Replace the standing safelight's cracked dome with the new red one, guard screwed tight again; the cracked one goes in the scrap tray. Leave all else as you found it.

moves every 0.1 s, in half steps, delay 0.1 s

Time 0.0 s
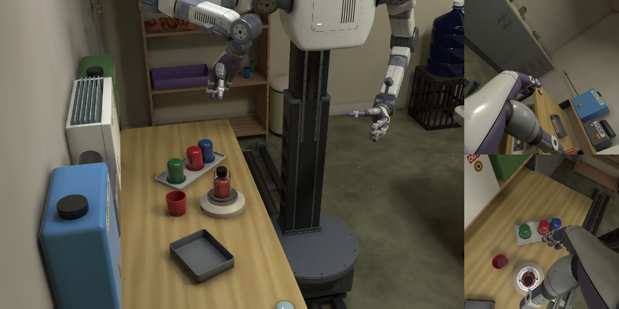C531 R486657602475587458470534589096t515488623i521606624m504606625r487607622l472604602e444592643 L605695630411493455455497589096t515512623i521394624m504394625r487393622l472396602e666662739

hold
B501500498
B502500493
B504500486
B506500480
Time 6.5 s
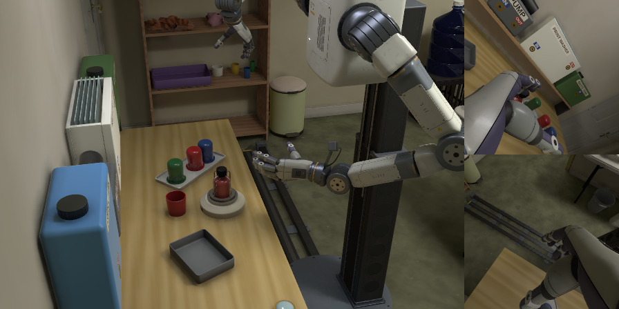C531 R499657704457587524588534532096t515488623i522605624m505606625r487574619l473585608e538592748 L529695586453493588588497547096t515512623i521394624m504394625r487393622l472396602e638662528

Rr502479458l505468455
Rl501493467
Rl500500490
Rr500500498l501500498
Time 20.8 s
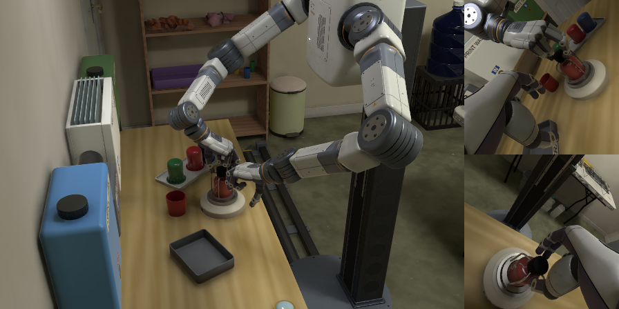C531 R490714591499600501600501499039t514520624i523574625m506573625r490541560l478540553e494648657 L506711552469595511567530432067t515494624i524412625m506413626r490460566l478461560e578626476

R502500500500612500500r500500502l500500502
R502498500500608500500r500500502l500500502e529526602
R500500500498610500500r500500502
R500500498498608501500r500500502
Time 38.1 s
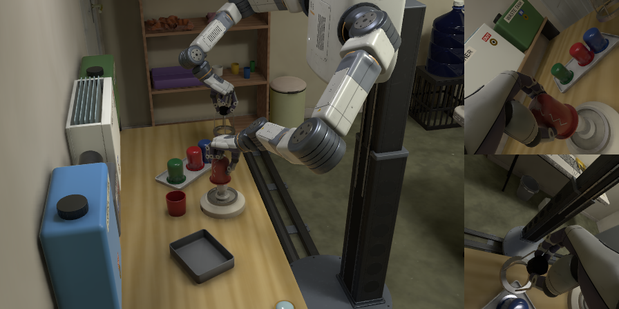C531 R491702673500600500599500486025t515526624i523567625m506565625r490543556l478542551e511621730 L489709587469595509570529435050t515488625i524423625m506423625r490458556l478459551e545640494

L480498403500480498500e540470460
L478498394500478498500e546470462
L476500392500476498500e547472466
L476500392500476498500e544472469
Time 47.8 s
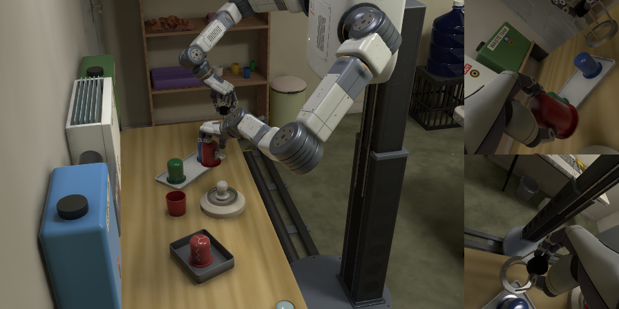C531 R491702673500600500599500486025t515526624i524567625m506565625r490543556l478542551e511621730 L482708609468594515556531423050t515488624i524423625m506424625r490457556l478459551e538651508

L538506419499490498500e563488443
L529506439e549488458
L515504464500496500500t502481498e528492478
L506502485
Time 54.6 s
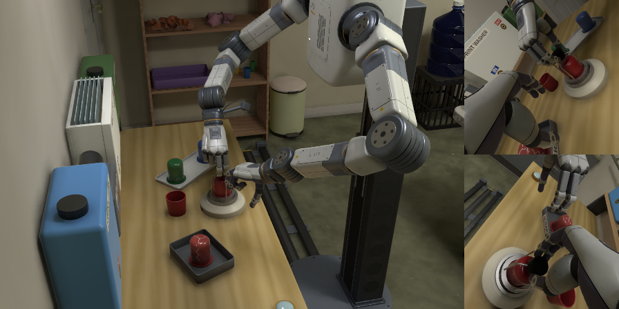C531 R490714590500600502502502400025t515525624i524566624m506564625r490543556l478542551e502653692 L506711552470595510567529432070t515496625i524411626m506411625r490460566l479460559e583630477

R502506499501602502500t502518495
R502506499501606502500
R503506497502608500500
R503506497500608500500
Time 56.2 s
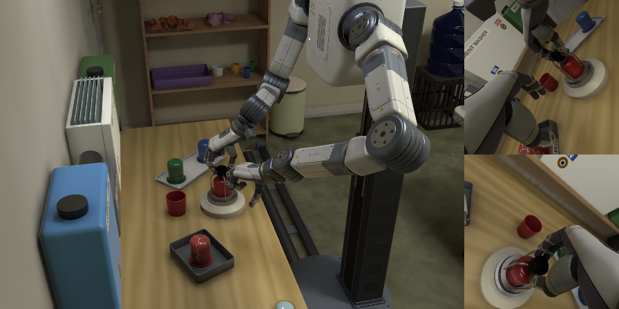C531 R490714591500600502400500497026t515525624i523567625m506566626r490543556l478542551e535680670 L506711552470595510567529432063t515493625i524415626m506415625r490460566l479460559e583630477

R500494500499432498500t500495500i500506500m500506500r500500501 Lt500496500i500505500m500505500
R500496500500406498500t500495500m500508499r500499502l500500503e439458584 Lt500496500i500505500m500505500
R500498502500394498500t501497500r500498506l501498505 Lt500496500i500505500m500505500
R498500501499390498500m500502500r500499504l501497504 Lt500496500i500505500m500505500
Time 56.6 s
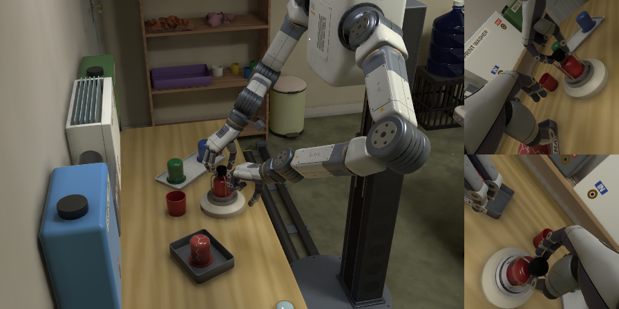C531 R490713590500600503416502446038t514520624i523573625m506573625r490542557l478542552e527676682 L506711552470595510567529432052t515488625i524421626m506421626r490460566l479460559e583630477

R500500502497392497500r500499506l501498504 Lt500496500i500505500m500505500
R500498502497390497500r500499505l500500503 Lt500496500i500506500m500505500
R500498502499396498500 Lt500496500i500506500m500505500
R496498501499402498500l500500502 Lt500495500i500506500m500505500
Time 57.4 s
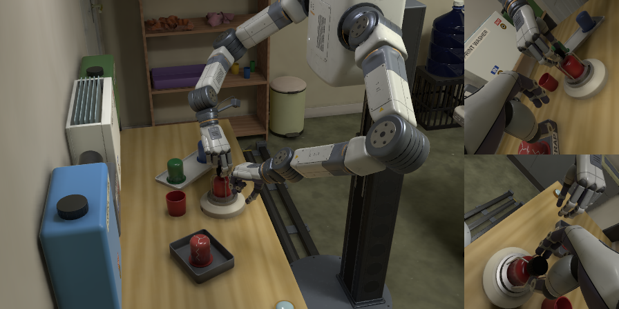C531 R490714591500600502546502411039t515520624i523573625m506574625r490540566l478539559e498649688 L506711552470595510567529432028t515478625i524435626m506434626r490460566l479460559e583630477

R500500498500390498500 Lt500494500i500506500m500506500
R500500498500390498500 Lt500494500i500506500m500506500
R500500498500390498500 Lt500494500i500506500m500506500
R500500500500390498500e488470394 Lt500494500i500506500m500506500
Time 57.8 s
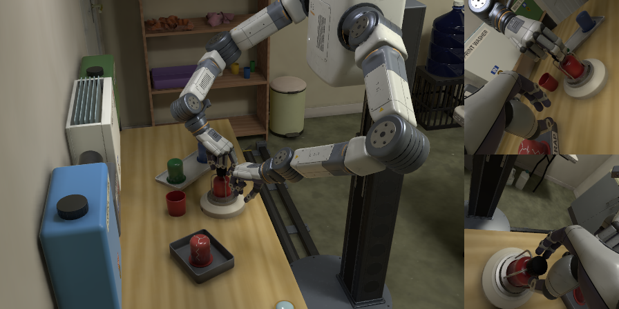C531 R490714590500600501595501468039t515520624i523573625m506574625r490540566l478539559e492646670 L506711552470595510567529432014t515471625i524443626m506442626r490460566l479460559e583630477

R500498500500388498500e490460397 Lt500494500i500506500m500506500
R500498502502388500500 Lt500494500m500505500
R500500502502402500500 Lt500494499
R498506501502428500500 Lt500494499
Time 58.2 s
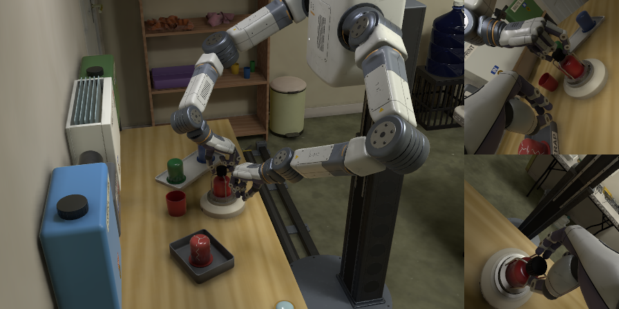C531 R490713590500600500589500545039t515520624i523573625m506574625r490540566l478539559e490640650 L506711552470595510567529432001t515464625i524449626m506448626r490460566l479460559e583630477

R498508501502456500500t500504500i500496500m500495500 Lt500495500
R500504502502476500500
R500500500500490500500t500504500m500495500 Lt499500500i499501499m500501499
R498502500t500503500i500496500m500494499 Lt500496498i499503498m500503498
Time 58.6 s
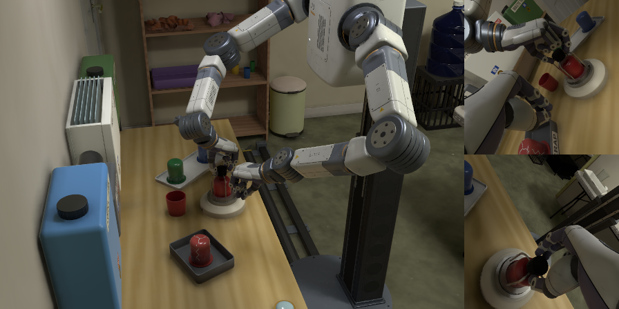C531 R490714591500600501573499569032t515523624i523570625m506571625r490540566l478539559e492638643 L506711552470595510567529432000t515460625i524449626m506449626r490460566l479460559e583630477

Rt500503500m500495500 Lt501490496i498505498m499505497r500500498l500500498
Rt500503500i500496500m500495500 Lt501486495i498506498m499507497r500500497
R500500500500512500500t500499500i500501500m501500500 Lt500496499i499502499m500502499l501500497
R500502500500538502500t500506499i500498500m500498499r500500499 Lt500498499i500502499r500500497
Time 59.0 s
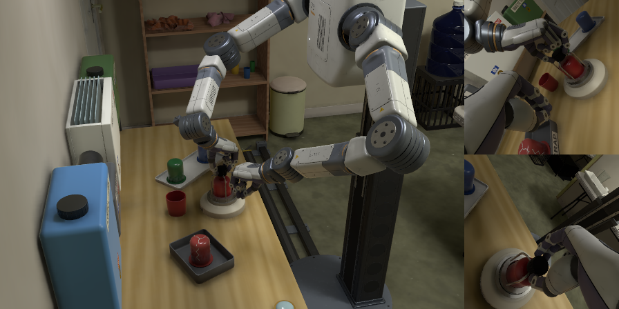C531 R490714591501600501573499568027t515524624i524567625m506567626r490540566l478539559e492638642 L506711552470595510567529432000t515458624i523450625m506451625r491460564l479460558e583630477

R500502500500566502500t501513497i499495499m500495498r500500497l501500497 Lr500500497l500500498
R500502500500592502500t502517496i499492498m499492497 Ll500500498
R500502500500606500500t502515496r500500497 Lr499499498l500499498
R500502500500612500500t502516496i499491498m500491497r500500497l500500498e500524595 Ll500499499
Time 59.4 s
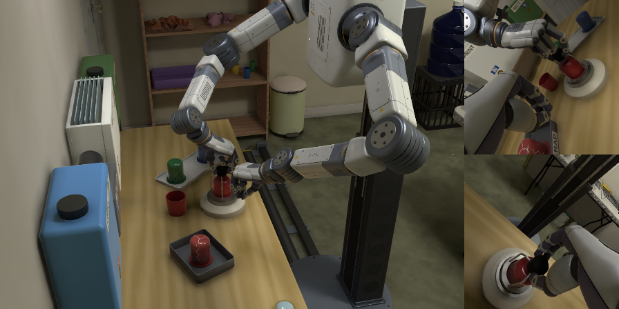C531 R490714590500600501597500523025t515526624i524567625m506567625r490540563l479539557e491642650 L506711552470595510567529432000t515459624i524450625m507450625r491460561l479460555e583630477

R500502500500612502500l500500498
R500502500501612502500r500500497l500501498 Lr500499500
R500502500500612502500r500500497l501501498
R500502500500612502500e525512603
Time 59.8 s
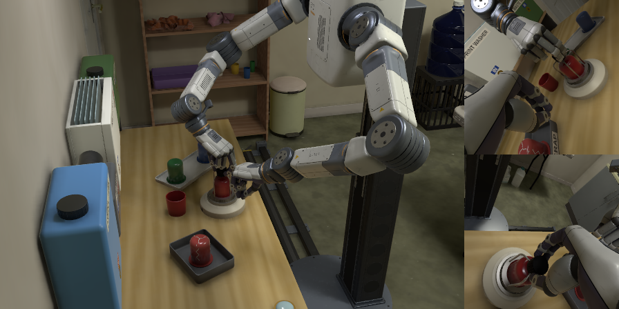C531 R490715590500600502584501446025t515526624i524566625m507566625r491540560l479540554e493647671 L506711552470595510567529432000t515459624i524450625m507450625r490459560l479459554e583630477

R500502500500610502500r500501498l500501498
R500502500500600502500e535520570
R500502500500596502500
R502502500500592500500r499501499l500501499
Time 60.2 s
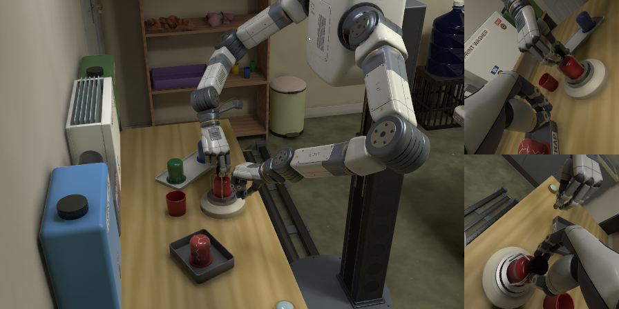C531 R490715590500600502523502403025t515526624i524566625m507566625r491541558l479541552e498650689 L506711552470595510567529432000t515459624i524450625m507450625r490459560l479459554e583630477

R502502500500592500500
R500502500502598500500
R500502498501606502500t503517496r500501499
R500502498501612502500
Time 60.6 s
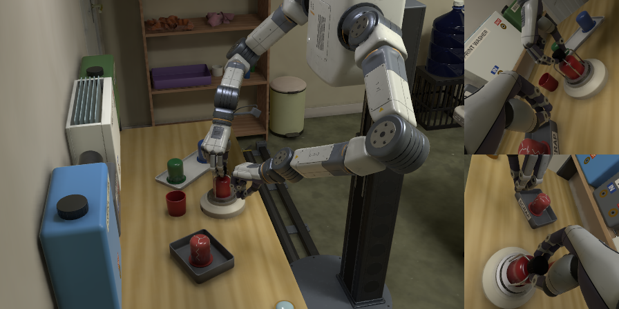C531 R490715591501600502457502410025t515526624i524566625m507566625r490541557l478542551e509660694 L506711552470595510567529432000t515459624i524450625m507450625r490459560l479459554e583630477

R500502498501614502500
R500502498503612503500
R500502498504614501500
R500502498502602500500e555536398
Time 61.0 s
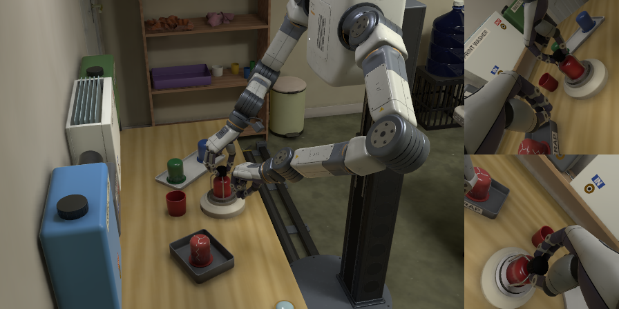C531 R490715591501600501405501469025t515526624i524565625m507566625r490542556l478542551e527675682 L506711552470595510567529432000t515459624i524450625m507450625r490459560l479459554e583630477

R500502498502584500500
R500502498504556501500
Rt504518495i499493498m499493498r500501500
hold
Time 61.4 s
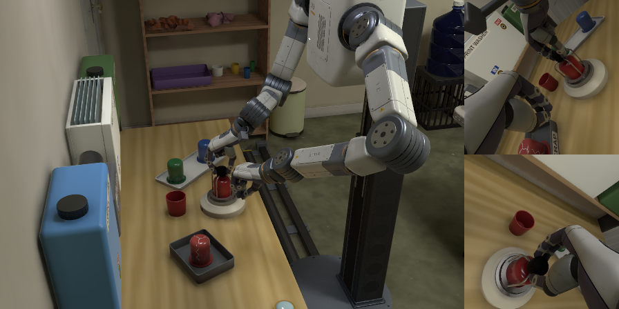C531 R490715591501600501402500521025t514526624i524565625m507566625r490542556l478542551e536681665 L506711552470595510567529432000t515459624i524450625m507450625r490459560l479459554e583630477

hold
R500500498500498498500t503513497i499495498m500495498
R500500498500492498500t500504499i500498499m500499499
R500498498500478500500t499498500i500501500m500501500
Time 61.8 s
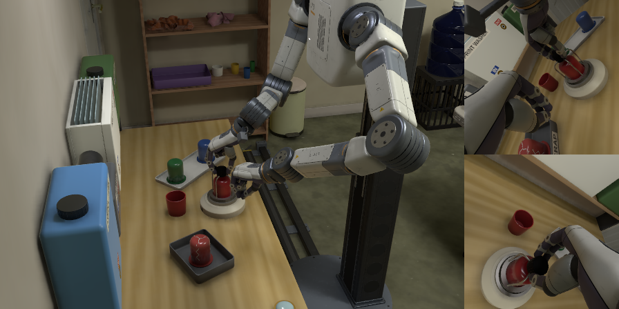C531 R490715591501600501402501520025t515526624i524566625m506566625r490543556l478542551e536681664 L506711552470595510567529432000t515459624i524450625m507450625r490459560l479459554e583630477

R500494498500462500500t499496500i500503500m500503500
R500494500500436498500t500495500i500506500m500505500r500499500e464482565
R500496500500412498500t500495500i500506500m500507500r500500503l500500503
R500500502500398498500t500497500m500505500r500500504l501498505
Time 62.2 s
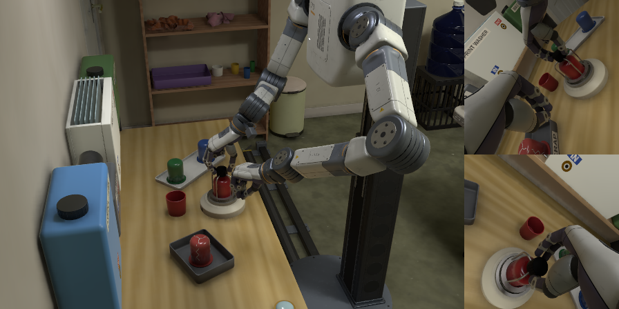C531 R490714590501600502401501485034t515521624i524571625m506570625r490542556l478542551e532679672 L506711552470595510567529432000t515459624i524450625m507450625r490459560l479459554e583630477

R501502502499394498500t500499500r500499504l501497504e434448589
R501500502499394498500r500497504l501498504
R500500502499396498500r500498504l500499504
R500500500499394498500t500501500r500499505l500500503
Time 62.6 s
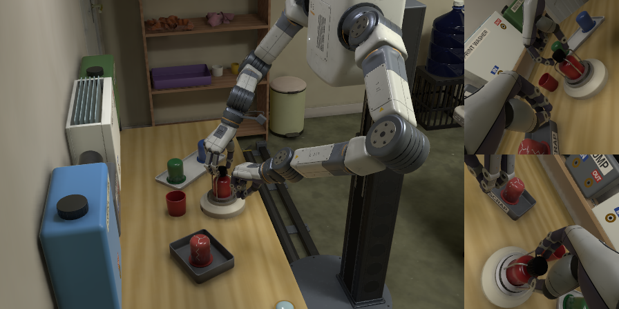C531 R490714590500600503438502421039t515519624i524573625m506574625r490540562l479539557e519669689 L506711552470595510567529432000t515459624i524450625m507450625r490459560l479459554e583630477

R498500500499398496500r500500502l500500502
R498500501499402496500r500500502
R496500501499406498500
R498500501499408498500
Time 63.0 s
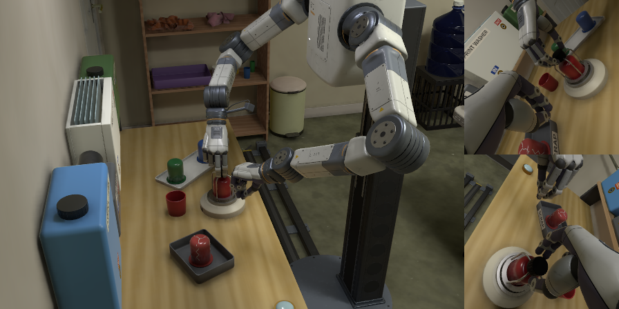C531 R490714591500600503506503400038t515520624i524573625m506574625r490540566l479539559e503654693 L506711552470595510567529432000t515459624i524450625m507450625r490459560l479459554e583630477

R500498500499402496500
R500498498499400496500
R500500498499398498500
R500500498499394498500
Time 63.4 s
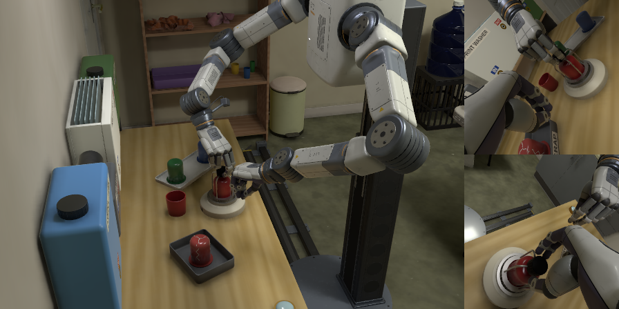C531 R490714591500600502569501428038t515520624i524573625m506574625r490540566l479539560e495647682 L506711552470595510567529432000t515459624i524450625m507450625r490459560l479459554e583630477

R500500498500396498500
R498500500500394498500
R500500500500394500500e491474399
R500500500500396500500
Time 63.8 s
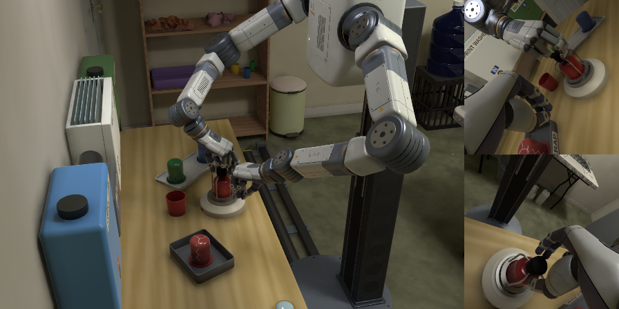C531 R490714590501600500600499495038t515520624i524573625m506574625r490540566l479539560e491645662 L506711552470595510567529432000t515459624i524450625m507450625r490459560l479459554e583630477

R500500502502396500500
R500502502502412500500
R500506500502436500500t500501500i500499500m500499500
R498506500502462500500t500505500i500495500m500495500
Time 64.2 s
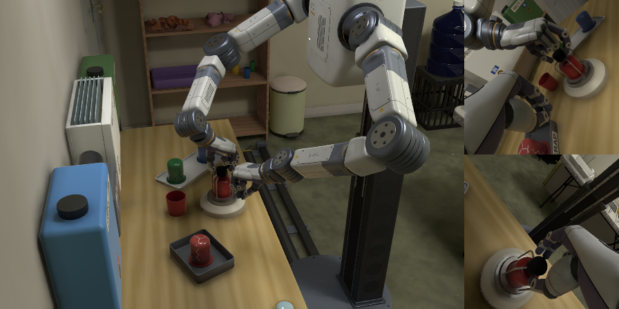C531 R490714590501600500581499558038t515520624i524573625m506574625r490540566l479539560e492640646 L506711552470595510567529432000t515459624i524450625m507450625r490459560l479459554e583630477

R500504500500480500500e500492484
R500502502500492500500t500505500i500495500m500495500
Rt500504500i500495500m500495500
R500500500t500499500m500495500
